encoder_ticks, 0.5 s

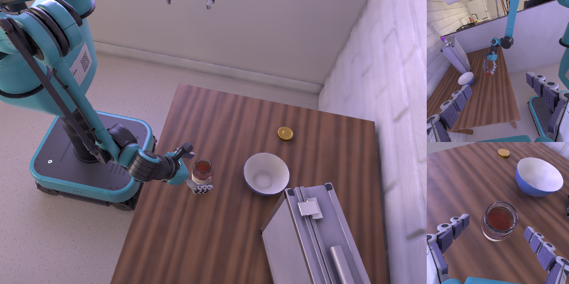R joints 26 60 161 40 73 109, 628 -295 54, 52 43 -74, 63 -78 0, 116. L joints 19 24 135 64 105 79, 489 102 362, 3 -90 -43, -100 -1 -5, 116. Torso joints 192. Camera 697 -763 1005, -5 52 -85, 98 19 7
2345,2735,3881,2503,2883,3287,116,2265,2316,3580,2772,3246,2947,116,192

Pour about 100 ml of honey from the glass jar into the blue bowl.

2329,2765,3884,2499,2874,3300,116,2265,2316,3580,2772,3246,2947,116,192
